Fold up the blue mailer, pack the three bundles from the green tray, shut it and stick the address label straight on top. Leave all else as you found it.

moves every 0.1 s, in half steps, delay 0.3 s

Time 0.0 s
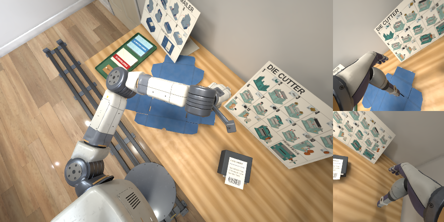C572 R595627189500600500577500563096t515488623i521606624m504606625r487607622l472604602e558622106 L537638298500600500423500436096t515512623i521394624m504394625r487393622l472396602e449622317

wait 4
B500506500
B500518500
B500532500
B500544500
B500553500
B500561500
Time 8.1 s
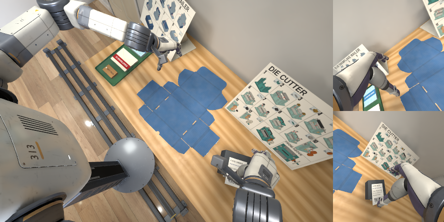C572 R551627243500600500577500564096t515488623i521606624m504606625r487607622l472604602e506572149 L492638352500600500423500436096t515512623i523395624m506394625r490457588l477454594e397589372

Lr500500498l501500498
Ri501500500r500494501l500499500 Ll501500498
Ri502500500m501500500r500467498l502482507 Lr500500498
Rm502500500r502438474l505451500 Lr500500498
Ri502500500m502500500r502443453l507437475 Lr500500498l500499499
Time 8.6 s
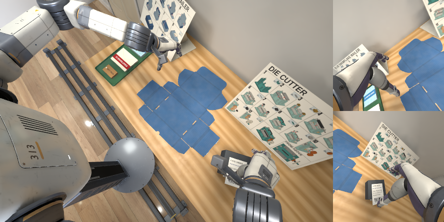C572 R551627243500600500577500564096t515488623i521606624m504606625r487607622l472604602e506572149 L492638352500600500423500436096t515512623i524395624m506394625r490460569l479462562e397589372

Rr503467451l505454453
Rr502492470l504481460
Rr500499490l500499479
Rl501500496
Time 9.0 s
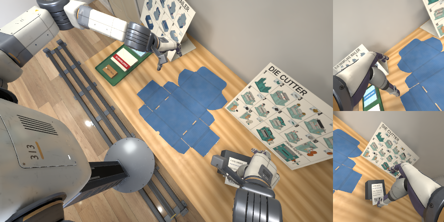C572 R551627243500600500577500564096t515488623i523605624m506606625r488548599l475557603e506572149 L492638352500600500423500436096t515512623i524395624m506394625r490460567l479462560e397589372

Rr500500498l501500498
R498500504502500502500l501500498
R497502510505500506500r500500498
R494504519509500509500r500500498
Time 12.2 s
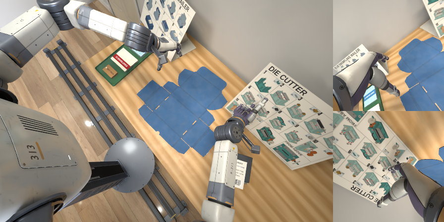C572 R584651302574487566511599507096t515488623i524605624m506606625r490540566l479539560e516614195 L492638351500600500423500436096t515512623i524395624m506394625r490460567l479461560e397589372

R518554438511560577500
R502556438515560581500
R483550449518558583500
R463542467517552581500e499496516
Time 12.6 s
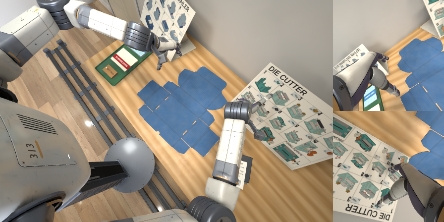C572 R587654303585522548475597500096t515488623i524605624m506606625r490540566l479539560e519611209 L492638352500600500423500436096t515512623i524395624m506394625r490460567l479461560e397589372

R444538479515548579500e501496516
R432530484513542579500e499500514
R425524491513536577500e495508514
R426512499515530573500e493510511
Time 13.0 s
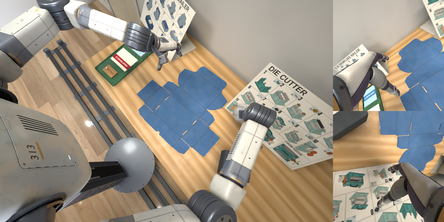C572 R582665293573565521432568528096t515488623i524605624m506606625r490540566l479539560e519610213 L492638352500600500423500436096t515512623i524395624m506394625r490460567l479461560e397589372

R428504505514526569500e493510511
R434492508512522565500e495506512
R443484509511518559500e495504514
R451478508513516555500e495506511
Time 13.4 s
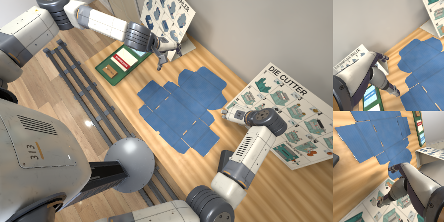C572 R566670291535592514417524551096t515488623i524605624m506606625r490540566l479539560e518611215 L492638352500600500423500436096t515512623i524395624m506394625r490460567l479461560e397589372

R457476508512512549500e495504509
R465476507510510541500
R470474507509508535500
R478478504509506529500
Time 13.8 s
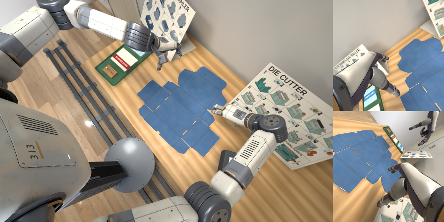C572 R553667293498598520423486562096t515488623i524605624m506606625r490540566l479539560e517613217 L492638352500600500423500436096t515512623i524395624m506394625r490460567l479461560e397589372

R484482503508504525500
R488486503506502518500
R492490501503502512500
R496496500
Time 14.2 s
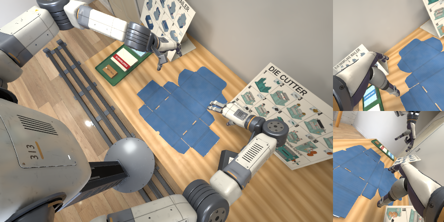C572 R547662295476593527432464564096t515488623i524605624m506606625r490540566l479539560e516614219 L492638352500600500423500436096t515512623i524395624m506394625r490460567l479461560e397589372

R498498500500500502500
hold
hold
hold
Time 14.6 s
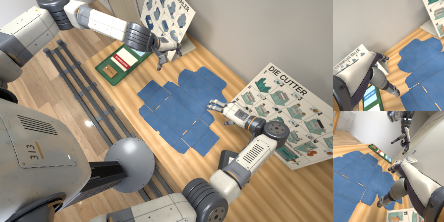C572 R545660295470591529435458564096t515488623i524605624m506606625r490540566l479539560e516614219 L492638352500600500423500436096t515512623i524395624m506394625r490460567l479461560e397589372

R502508500500504500500t500510501i500486501m500489500 L496512502500514496500t500490501i500514501m500511500
R502516500500508500500t500512501i500485501m500488500 L492524503499530490500t500488501i500515501m500512500
R502522500500510500500t500512501i500487500m500488500 L486532505499538488500t500488501i500513500m500512500
R500520502500512500500t500512500i500489500m500488500 L486530505499538486500t500488500i500511500m500512500
R500520500500512500500t500513500i500488500m500488500 L488532505499536486500t500487500i500512500m500512500
R502520500500512500500t500512500i500488500m500488500 L488534503499538488500t500488500i500512500m500512500
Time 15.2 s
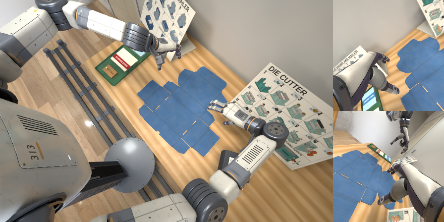C572 R545661295470591530437458565086t515496624i524594626m506598625r490540566l479539560e515615219 L492640352503600499417502444085t515504624i524406626m506402625r490460567l479461560e393590373

R502520500500510500500t500512500i500495500m500488500 L490532503499538488500t500488500i500505500m500512500
R502522500500510500500t500504500i500495500m500495500e497508484 L488532505499538488500t500496500i500505500m500505500
R500522500500510500500t500503500m500495500 L489532507499536486500t500497500m500505500
R502522500500512500500t500503500m500497500 L489532507499538486500t500497500e474490504
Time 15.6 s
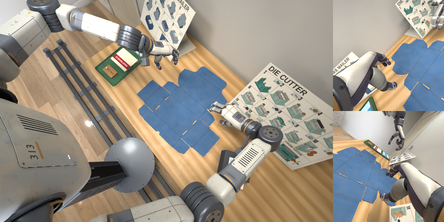C572 R546666295473591533443458571054t515511624i524579625m506582625r490540566l479539560e513619216 L489647353512599497405510471054t515489624i524421625m506418625r490460567l479461560e381593375

R502518502502512500500t500504500i500498500r500500499 L490532505499538488500i500502500e484482505
R502520502500512500500t501518497i499491499m500491498r500500497l500500498 L490530505499536488500t501482497i499509499m500509498r500500498l500500498e495476507
R502520500500510500500t500505499i500497499m500497499r500500499l500500499 L490530503499534488500t500494499i500503499m500503499r500500499l500500499e500482504
R502516500500508498500t500498500i500502500m500501500l500500501 L493526507499532488500t500502500i500498500m500499500l500500501e498500500
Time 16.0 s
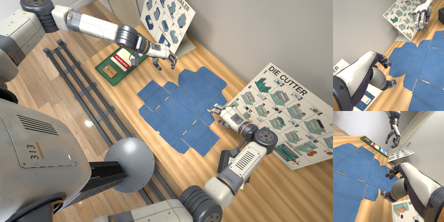C572 R546670295476591535449458575044t515517624i524575625m506576625r490540566l479539560e512621213 L487653354519598492402519496044t515484624i524425626m506424625r490460567l479461560e376592376

R500516500500508498500r500500501l500500501 L493526507501532490500l500500501e491536491
R500520500500510500500r500500501 L492530505501534490500
R502520502500512500500 L490532503499538488500
R500522502500512500500 L492532503499538486500
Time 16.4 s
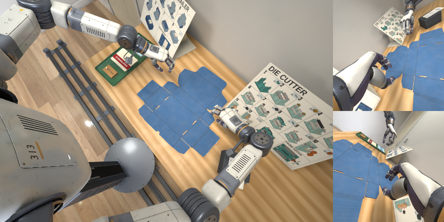C572 R547673296478591536453458578032t515524623i524572625m506572624r490540565l479539559e511622211 L486658354524596487405526516032t515475623i523429625m506428624r490460565l479461559e376590376

R500520502500510500500 L496540500499538486500
R502520500500510500500 L498554500499538486500
R502520500500510500500 L502570498499540486500
R502520502502512500500 L506582495501538486500
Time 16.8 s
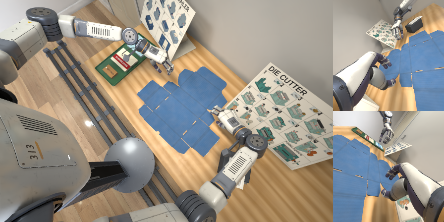C572 R547677296481591537459458581041t515519624i524575625m506575625r490540566l479539560e510625209 L484664355527594481413533538041t515482624i524425625m506425625r490460566l479461559e374604372

R502518502502510500500 L507570493501530490500e559540467
R500510500 L503538494502516496500e535516485
L502508500e512500499
Le502498502
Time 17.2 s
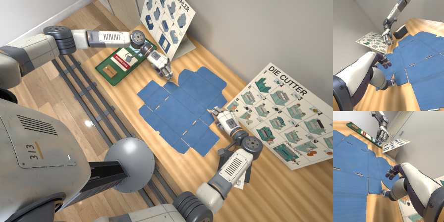C572 R547682296484591539466458584041t515519624i524575625m506575625r490540566l479539560e507628208 L485680354530591471432542560042t515482624i524425625m506425625r490460566l479461559e385619363

hold
R500504500 L500504500
R498522500 L504522496
R494540501 L505540491
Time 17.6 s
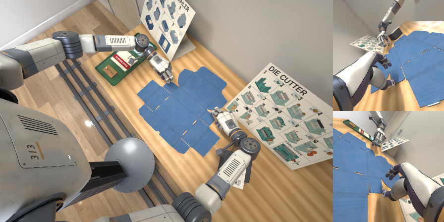C572 R547682296485590540467457584041t515519624i524575625m506575625r490540566l479539560e507628207 L485682354530591470435542564042t515482624i524425625m506425625r490460566l479461559e386619362

R494546501 L503546492
R496538502 L500540496
R500522500 L500522500
L500508500
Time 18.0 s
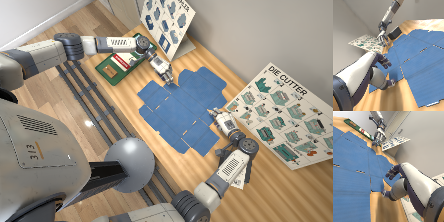C572 R547686296485590540467457584041t515519624i524575625m506575625r490540566l479539560e506629209 L486686353530591471435542564042t515482624i524425625m506425625r490460566l479461559e388620361

Rt500498501
R500508502t500496501 Lt500502501
hold
R495506507t500495501 L508504495t500503501
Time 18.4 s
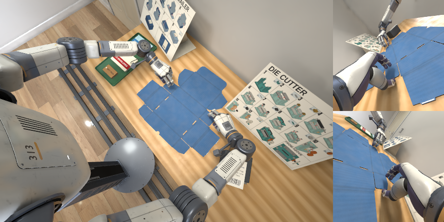C572 R546690296485590540467457584039t515521624i524575625m506575625r490540566l479539560e505629212 L486690352530591471435542564040t515480624i524425625m506425625r490460566l479461559e390623358

R487502513t500495501 L515502487
R477502516500498500500t500495501 L513500485
R471504511500494500500 L499500492498502498500t499503500
R464504501500488502500t501497500 L482502504498504498500
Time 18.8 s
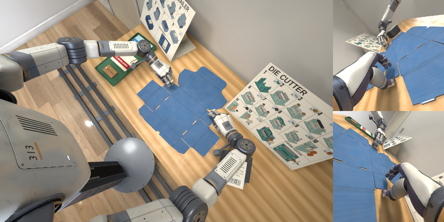C572 R546690297485591540467458584041t514520624i524575625m506575625r490540566l479539560e505630212 L486690352530591471435542564040t515480624i524425625m506425625r490460566l479461559e391623358

R456506498500486502500t504499500 L471502509500506500500
R448506499500484502500t505499500 L465502511500506500500t501501500
R444506497500482502500t505500500 L463502509500506500500e475492512
R444506497500482502500t505500500 L463502509500506500500
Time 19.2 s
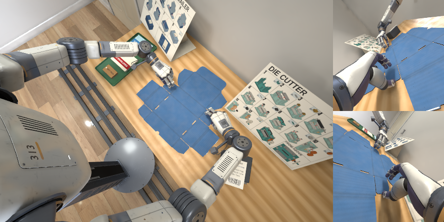C572 R541690298484591539463458583044t511516625i524575625m506575625r490540566l479539560e504631210 L486690350530591470436542564042t514482624i524425625m506425625r490460566l479461559e390623358

R442506497500482502500t506500500 L463502509500506500500
R442506497500482502500t505500501e495506486 L463502509498506500500
R445506497500482502500t505501501 L465502509498506500500
R451506496500484502500 L469502509500506500500t501500500
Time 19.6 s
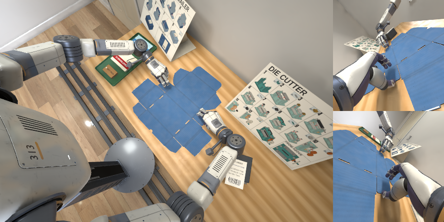C572 R530690298479591537453458578043t514517624i524575625m506575625r490540566l479539560e502633207 L478690353528591469439542567042t514482624i524425625m506425625r490460566l479461559e383621361

R456506498500486502500t504501500 L475502508
R468506499498490502500t504501500 L482502506498502500500
R480506500 L492502503498502500500t502500501
R492506501500498502500 L498502500
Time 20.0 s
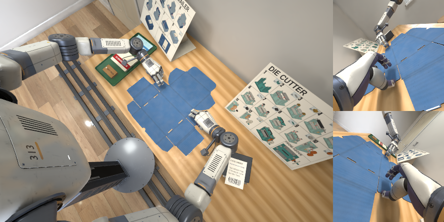C572 R522689297475591534445458572043t515517625i524575625m506575625r490540566l479539560e502634205 L472690354527591468442542569042t514482624i524425625m506425625r490460566l479461559e380621362

Rt503501500
Rt503502500
R498506500 Lt501500500
R510506495500498502500t502502500 L497504506500498500500
